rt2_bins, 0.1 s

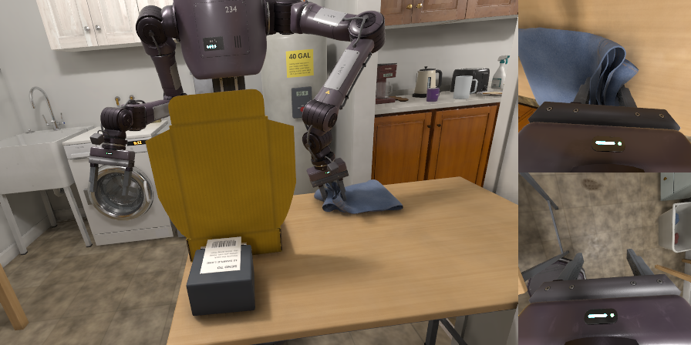R 343 -385 127, 28 -24 -93, -9 -97 22, 81. L 373 288 20, -1 27 -96, -8 -96 -26, 44. Base. Camera 1169 0 436, -93 7 -35, 10 99 -8

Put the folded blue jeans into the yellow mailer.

0 128 128 128 128 128 128 66 128 129 128 130 127 128 177 128 128 128
